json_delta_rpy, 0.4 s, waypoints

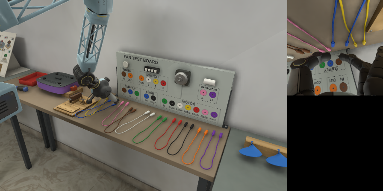R 751 -79 53, 67 -14 -73, 40 89 20, 22, tips 0 -24 158, 30 125 157, 0 21 160, -30 125 157. Camera -171 -590 601, 84 29 -45, 34 -94 2

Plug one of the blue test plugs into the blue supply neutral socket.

{"arm": {"position": {"x": 5.2, "y": -0.9, "z": -37.6}, "rotation": {"roll": -1.1, "pitch": 1.0, "yaw": -2.6}, "grip": 0.15, "thumb": {"thumb_x": 0.0, "thumb_y": 0.4, "thumb_z": -0.7}, "index": {"index_x": 0.0, "index_y": 0.1, "index_z": 0.0}, "middle": {"middle_x": 0.0, "middle_y": 0.0, "middle_z": 0.1}, "ring": {"ring_x": 0.0, "ring_y": 0.1, "ring_z": 0.0}}}
